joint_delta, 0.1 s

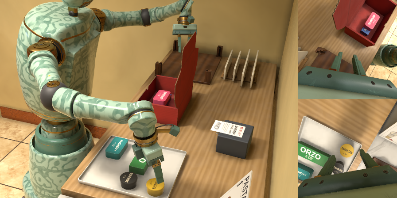R joints 104 59 -86 55 126 -99 -10, 620 -515 92, 18 12 -98, 59 -81 1, 74. L joints 89 57 -53 98 136 -114 5, 552 270 178, 13 -41 -90, -96 -29 0, 32. Torso joints 207. Base. Camera 830 -1368 832, -23 84 -49, 96 27 2

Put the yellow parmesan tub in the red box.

R467495503502482540485500 B500500500
